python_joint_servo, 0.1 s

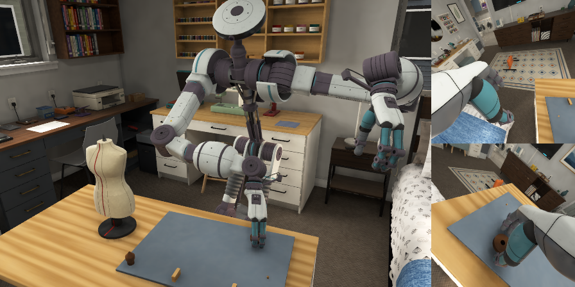R joints 75 -3 -96 94 -159 76 -107, 501 363 29, 1 0 -100, 86 50 1, 69, tips 22 13 153, 33 103 155, 9 103 154. L joints 136 107 -98 114 69 -77 54, 503 688 430, 17 -17 -97, -73 -69 -1, 76, tips 21 -10 154, 30 -106 155, 6 -106 155. Torso joints 513. Camera 1344 821 754, -74 -57 -35, -60 80 -2
right.servo_j([1.313, -0.047, -1.667, 1.633, -2.773, 1.329, -1.872])
right.gripper.move(0.069)
right.move_thumb(0.022, 0.013, 0.153)
right.move_index(0.033, 0.103, 0.155)
right.move_middle(0.009, 0.103, 0.154)
left.servo_j([2.366, 1.871, -1.705, 1.991, 1.206, -1.338, 0.945])
left.gripper.move(0.076)
left.move_thumb(0.021, -0.010, 0.154)
left.move_index(0.030, -0.106, 0.155)
left.move_middle(0.006, -0.106, 0.155)
torso.move(0.513)

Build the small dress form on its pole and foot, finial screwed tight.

right.servo_j([1.313, -0.047, -1.668, 1.632, -2.775, 1.328, -1.872])
right.gripper.move(0.063)
right.move_thumb(0.022, 0.017, 0.153)
right.move_index(0.033, 0.099, 0.155)
right.move_middle(0.009, 0.099, 0.154)
